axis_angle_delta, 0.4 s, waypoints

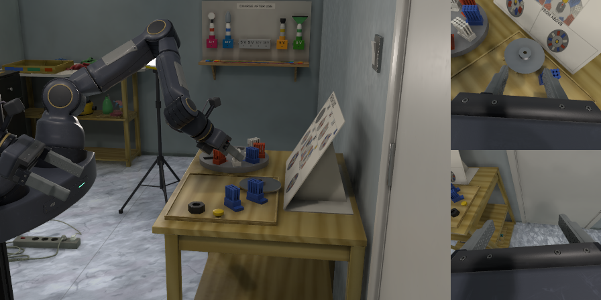R 374 -306 248, 82 27 -50, 31 -95 0, 110. L 553 260 139, 49 58 -65, 77 -64 1, 58. Base. Camera 879 -1098 591, -24 92 -30, 97 25 0

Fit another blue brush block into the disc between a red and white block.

right position: 0.0 0.0 0.0
left position: 0.7 -8.0 -1.8; rotation: 0.37 -0.08 -0.93 2.3
base: 0.0 0.0 0.0
